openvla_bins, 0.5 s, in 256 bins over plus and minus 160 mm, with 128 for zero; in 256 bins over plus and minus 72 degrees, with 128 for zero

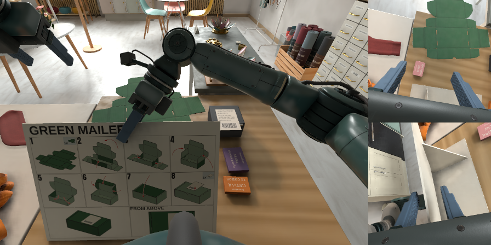R -124 22 395, -56 81 18, -1 -22 98, 40. L -303 -140 401, 1 28 96, 100 0 -1, 81. Base. Head 0 43. Camera 529, 0 -73 -68

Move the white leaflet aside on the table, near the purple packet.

127 129 128 128 128 128 2 128 128 128 128 128 128 188 128 128 128 128 128
